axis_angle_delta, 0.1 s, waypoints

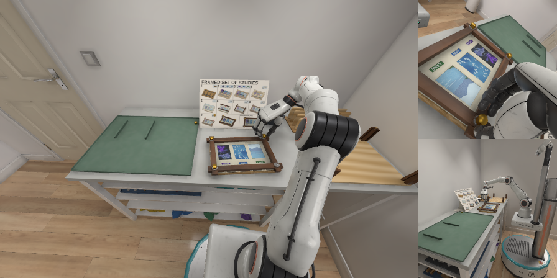R 636 -60 72, -1 0 -100, -27 96 0, 27, tips 21 42 177, 34 90 178, 9 91 178, -14 57 94, -30 56 84. Base. Camera 22 168 609, 70 10 -71, 15 -99 0

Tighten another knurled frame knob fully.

position: 0.0 -0.1 0.0; rotation: 0.18 -0.13 -0.98 0.8; gripper: 1.5; thumb: 0.0 0.7 0.0; index: 0.0 -0.4 0.0; middle: 0.0 -0.6 0.0; ring: 0.0 0.0 0.0; little: 0.0 0.0 0.0
base: 0.0 -0.1 0.0
